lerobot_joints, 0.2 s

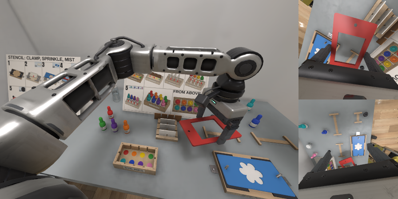R joints 136 33 -126 74 -52 94 -87, 493 -241 265, 0 0 -100, -89 -46 0, 110. L joints 101 11 -92 88 101 -90 27, 425 -19 114, 0 -1 -100, 76 64 -1, 99. Torso joints 327. Base. Head 29 35. Camera 117 42 397, 72 39 -58, 48 -88 0
{"right_j1.pos": 136.3, "right_j2.pos": 33.1, "right_j3.pos": -126.3, "right_j4.pos": 74.1, "right_j5.pos": -52.4, "right_j6.pos": 94.4, "right_j7.pos": -87.4, "right_grip.pos": 100, "left_j1.pos": 100.9, "left_j2.pos": 10.7, "left_j3.pos": -91.8, "left_j4.pos": 87.7, "left_j5.pos": 100.8, "left_j6.pos": -90.4, "left_j7.pos": 27.0, "left_grip.pos": 90, "t1.pos": 327.1, "forward.pos": 0.0, "left.pos": 0.0, "turn_left.pos": 0.0, "pan.pos": 28.7, "tilt.pos": 35.4}

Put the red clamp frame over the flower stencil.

{"right_j1.pos": 136.3, "right_j2.pos": 33.1, "right_j3.pos": -126.3, "right_j4.pos": 74.1, "right_j5.pos": -52.4, "right_j6.pos": 94.4, "right_j7.pos": -87.4, "right_grip.pos": 100, "left_j1.pos": 100.9, "left_j2.pos": 10.6, "left_j3.pos": -91.7, "left_j4.pos": 87.5, "left_j5.pos": 100.9, "left_j6.pos": -90.5, "left_j7.pos": 27.0, "left_grip.pos": 81, "t1.pos": 327.1, "forward.pos": 0.0, "left.pos": 0.0, "turn_left.pos": -6.6, "pan.pos": 28.6, "tilt.pos": 35.4}
